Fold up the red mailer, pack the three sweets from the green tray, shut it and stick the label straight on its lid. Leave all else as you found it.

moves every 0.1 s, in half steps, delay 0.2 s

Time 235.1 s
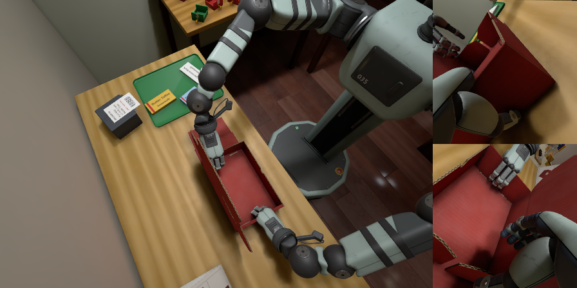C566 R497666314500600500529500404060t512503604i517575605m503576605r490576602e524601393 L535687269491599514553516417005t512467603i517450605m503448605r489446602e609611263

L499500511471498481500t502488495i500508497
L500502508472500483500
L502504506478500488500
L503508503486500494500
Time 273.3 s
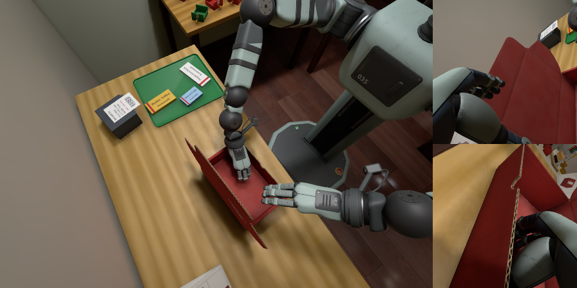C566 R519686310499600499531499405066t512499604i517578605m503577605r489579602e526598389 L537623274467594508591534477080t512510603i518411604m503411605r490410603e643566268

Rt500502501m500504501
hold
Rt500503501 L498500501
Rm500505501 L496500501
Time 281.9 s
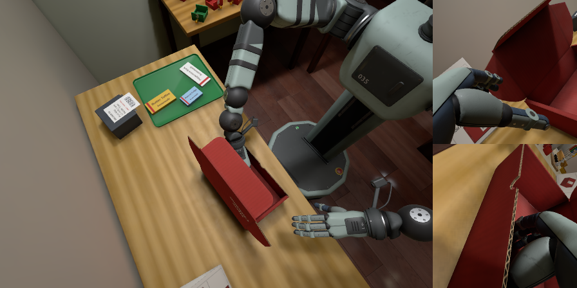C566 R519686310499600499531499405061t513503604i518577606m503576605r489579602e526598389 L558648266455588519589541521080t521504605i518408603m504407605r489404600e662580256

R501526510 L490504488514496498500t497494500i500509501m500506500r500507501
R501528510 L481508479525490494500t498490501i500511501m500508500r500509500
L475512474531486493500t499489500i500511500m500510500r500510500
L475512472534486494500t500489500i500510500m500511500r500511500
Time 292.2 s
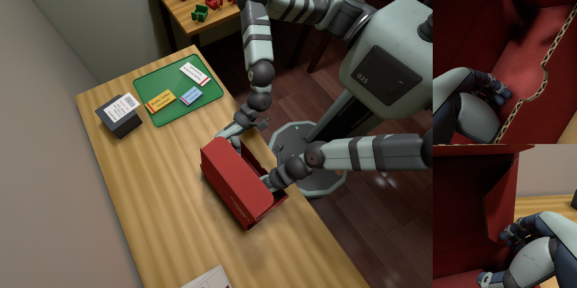C566 R504657304496567426400499505048t513508604i517568605m503570605r490571602e524599398 L530687291501600500593499537040t513488604i518435605m503434605r490434602e598587286

R489500472499510498500 Lt503493500
R496500493i500502500
R503502518500496500500i500503500
R509504537501492502500i500504500
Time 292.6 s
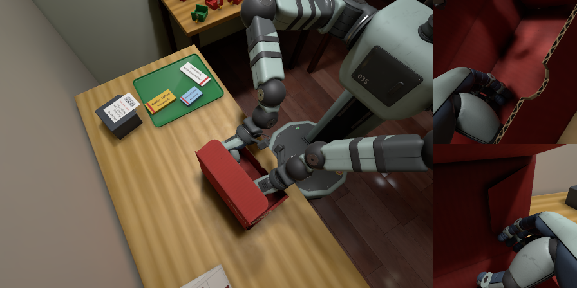C566 R502657297490567426401500514047t513508604i518566606m503570605r490571602e526598389 L530687290501600500593499537040t513487604i518434605m504434605r490434602e598587286

R510504560500486500500i500505500 Lt502493500
R508506575502480499500
R499508580502476499500i500504500
R491508576500472500500i500501500 Lm499500500
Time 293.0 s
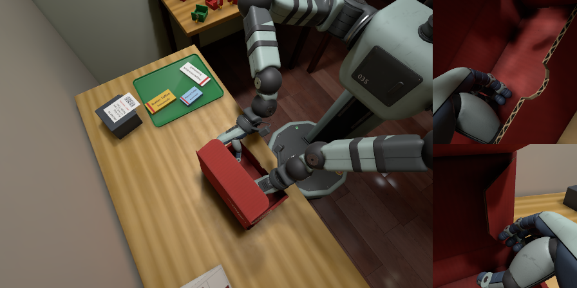C566 R505658309496567426400499504050t513508604i518570606m503570605r490571602e524598404 L530687290501600500593499537040t513487604i518434605m504434605r490434602e598587286

R491506559498474501500
R495504539498480501500i500499499 Lt502492500
R499502517500490500500
Ri500499500 Lt503492500
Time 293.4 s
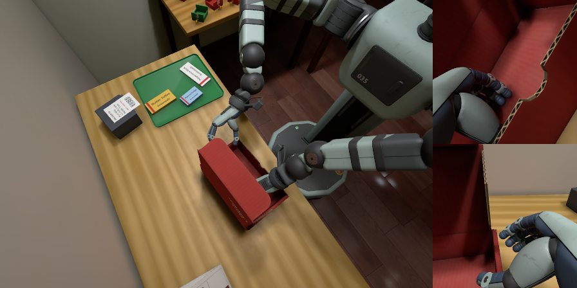C566 R504659323510566426401499487050t513508604i518571605m503570605r490571602e525603426 L530687291501600500593499537040t512487604i518434605m503434605r490434602e598587286

hold
hold
Lt503492500
Lm501500500
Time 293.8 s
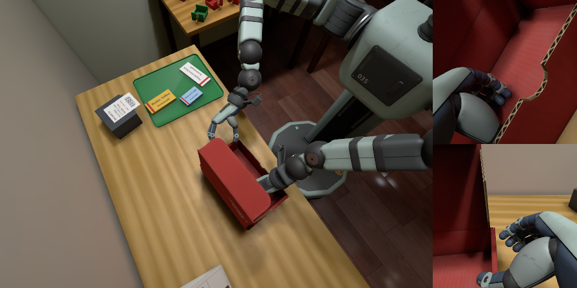C566 R504659323510567426401499485050t513508604i518570605m503570605r490571602e526603427 L530687291501600500593499537040t512487604i518434605m503434605r490434602e598587286

R498502499
R498504499
R498504499
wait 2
R492502521507494502500t500499500i500501500m500501500r500501500
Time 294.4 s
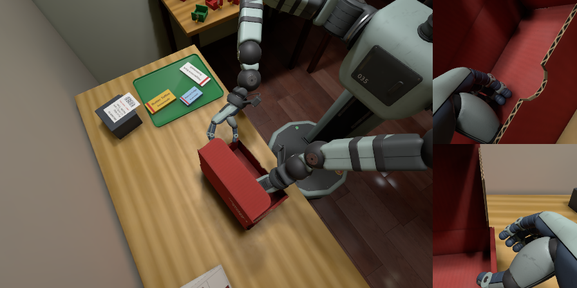C566 R504660324510567426401499485050t513508604i518570605m503570605r490571602e526603427 L530687291501600500593499537040t512487604i518434605m504434605r490434602e598587286

R481506548512488507500t500495500i500505500m500505500r500504500e514508548
R474508573517484509500t500492500i500508500m500508500r500508500e522514566 Lt503492500
R466510589522482512500t500489500i500510500m500510500r500510500e528518573
R462510597525480513500t500491500i500508500m500508500r500509500
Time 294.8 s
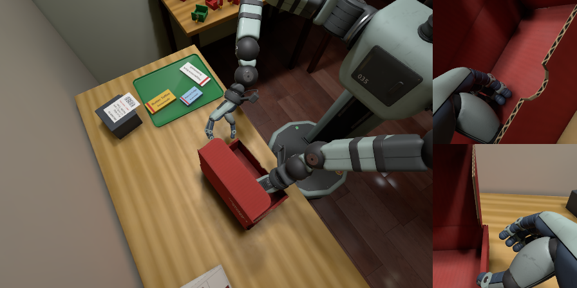C566 R501661331512572431402497480054t513506604i518573605m503573605r490573602e529605437 L530687291501600500593499537040t513487604i518434605m504434605r490434602e598587286

R463512599527480513500
R465512598527478513500
R465510598525478513500m500501500 Lt504492500
R465512598525478513500
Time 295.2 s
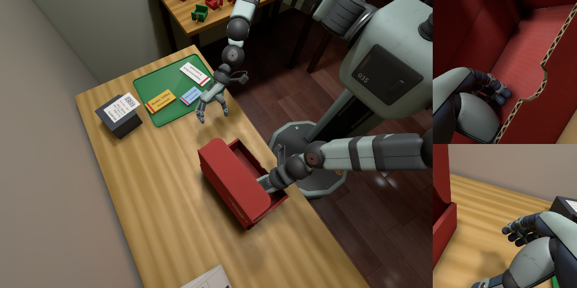C566 R493663353514584448407493465074t513496604i518583605m503582605r490583602e537608451 L530687291501600500593499537040t512487605i518434605m504434605r490434602e598587286

R463512599527478515500
R463512599527480515500
R465512598527480513500
R465512598527478513500
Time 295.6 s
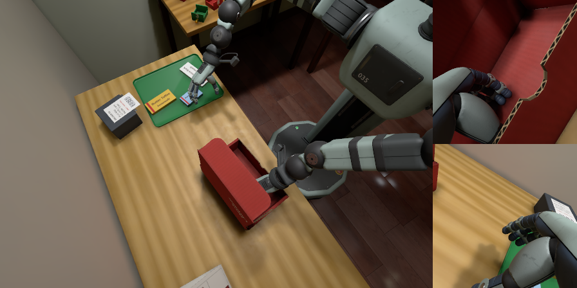C566 R486666376512594467415492448074t513496604i518583605m503583605r490584602e543613459 L530687291501600500593499537040t512487605i518434605m504434605r490434602e598587286

R465512598525478513500
R466512596525480513500
R468512589525482513500
R475510568520484511500
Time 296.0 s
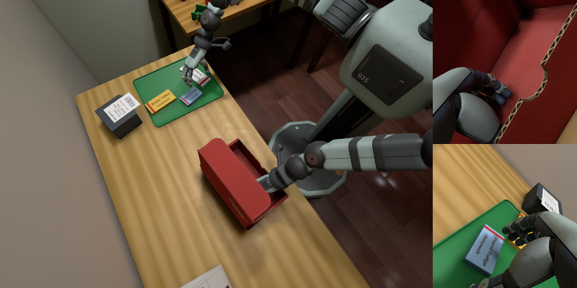C566 R478669399506599486424496435074t513496604i518583605m503583605r490584602e546616463 L530687291501600500593499537040t512487605i518434605m504434605r490434602e598587285

R483506547514488506500
R490502524
hold
R499500498501500502500
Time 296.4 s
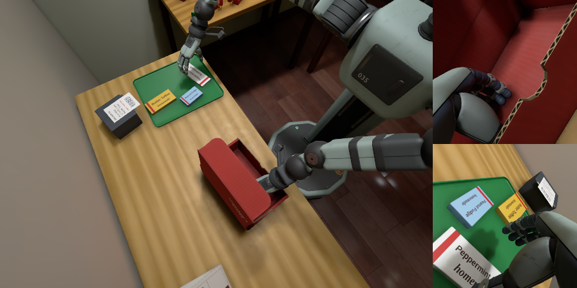C566 R473671413500600499432500427074t513496604i518583605m503583605r490584602e547616463 L530687291501600500593499537040t512487605i518434605m504434605r490434602e598587285

Lt504492500
hold
hold
hold
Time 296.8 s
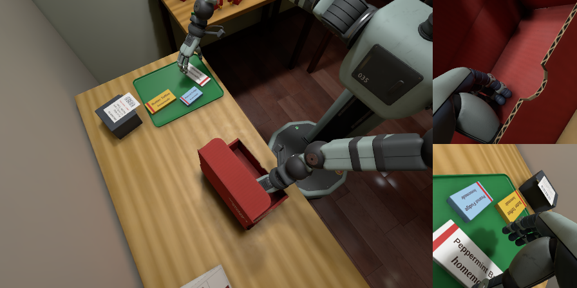C566 R473671413500600499432499427074t513496604i518583605m503583605r490584602e547616463 L530687291501600500593499537040t512487605i518434605m504434605r490434602e598587285

hold
R501498496
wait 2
R499500498 Lt505492499
hold
R499510498r500499500
R499526496
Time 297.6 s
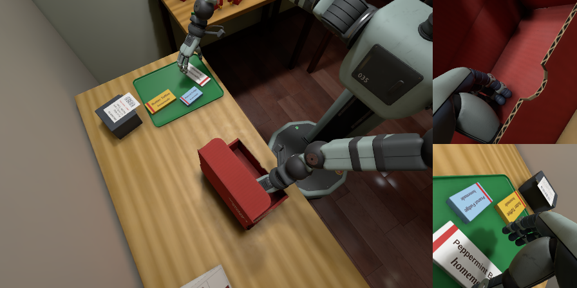C566 R473671413499600499432499427074t513496604i518583605m503583605r490584602e547616463 L530687291501600500593499537040t513487604i518434605m504434605r490434602e598587285

R497538497 Lt504492500m499500500
R497544497
R499544498
R499540498
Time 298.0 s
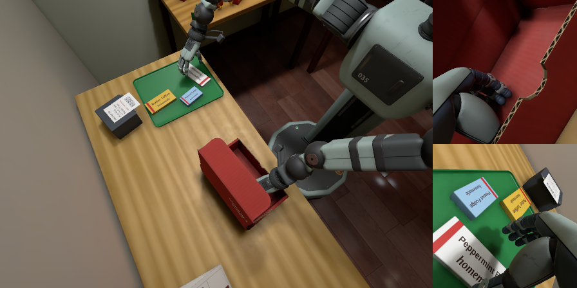C566 R473678413500600500432499427075t513496604i518583605m503583605r490583602e546616462 L530687291501600500593499537040t513487604i518434605m503434605r490434602e598587285

R499534498t500501500 Lm500500501
R499530498
R499520498500498500500
R501510498
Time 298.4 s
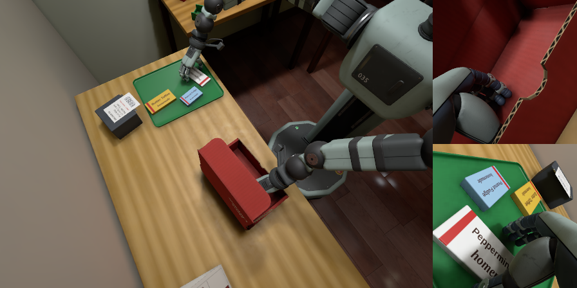C566 R472686413500600499432499427074t513496604i518583605m503583605r490583602e546617462 L530687291501600500593499537040t513487604i518434605m503435605r490434602e598587285

Lt504492500
R502508499
Rt500505501i500497500m501495501r500497500
Rt500509501i500494500m501492501r500494500
Rt500512501i500491500m501488501r500491500 Lm500499500
Rt500513500i500490499m500487500r500489500
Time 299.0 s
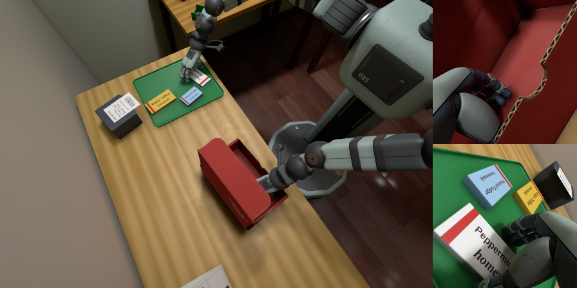C566 R472686413499600499432498426072t513497604i518581606m503581605r490581602e545617462 L530687291500600500593500537040t513487604i518434605m503434605r490434602e598587285

Rt500512500i500489500m500488500r500489500
Rt500511500i500495500m500495500r500495500
Rt500510500i500495500m500495500r500496500
Rt500504500i500498500m500499500r500495500 Lt504493500
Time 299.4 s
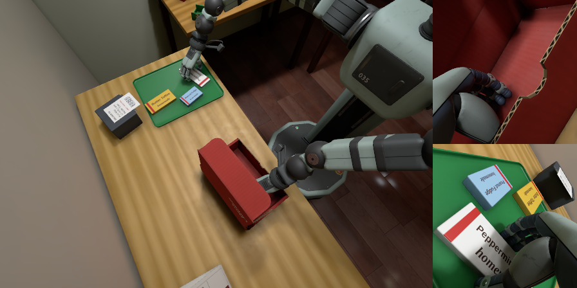C566 R472686412499600499433499426052t512504604i518569605m503569605r490569602e545617462 L531687291500600500593500537039t513486604i518434605m503434605r490434602e598587286

Rt501509500i500495500m500498500r500499500
Rt501515499i500492499m500497499r500498500 Lt504494500
Rt501516499 Lm500501500
Rt501517499i500491499m500495499
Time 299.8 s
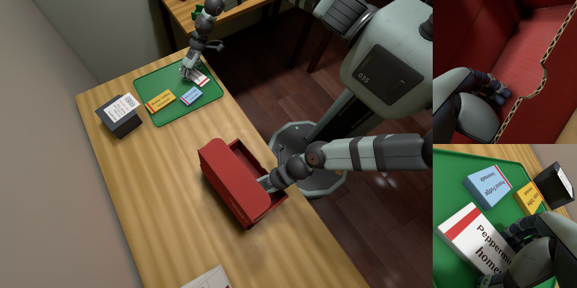C566 R472686412499600499433499426050t512505604i518568605m503568605r490568602e545617461 L531687291500600500593500537040t513486604i518434605m503434605r490434602e598587286

Rm500495500
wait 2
R504486501
R510462497
R520434484500502500500 Lt503494500
R536422473500504500500 Lm500499500
